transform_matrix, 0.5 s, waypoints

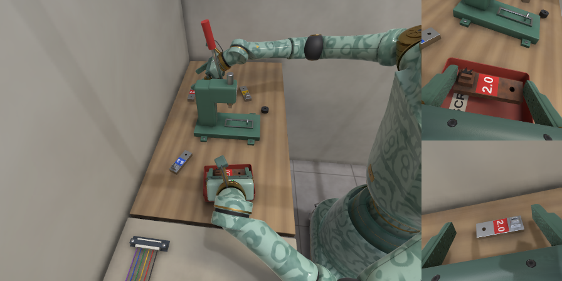R 804 -279 87, 82 11 -56, 12 -99 -1, 107. L 586 142 71, 20 -82 -54, -97 -23 0, 92. Base. Camera 505 524 645, 21 -64 -74, -97 -24 -7
right matrix: 0.559 0.124 0.820 0.804 0.064 -0.992 0.106 -0.279 0.827 -0.007 -0.563 0.087; gripper: 0.107
left matrix: 0.122 -0.973 0.198 0.586 -0.526 -0.232 -0.818 0.142 0.842 -0.004 -0.540 0.071; gripper: 0.092
base: 0.000 0.000 0.000

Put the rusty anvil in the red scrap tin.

right matrix: 0.558 0.123 0.821 0.805 0.065 -0.992 0.104 -0.279 0.827 -0.004 -0.562 0.086
left matrix: 0.127 -0.971 0.204 0.587 -0.524 -0.241 -0.817 0.144 0.842 -0.003 -0.540 0.051; gripper: 0.081
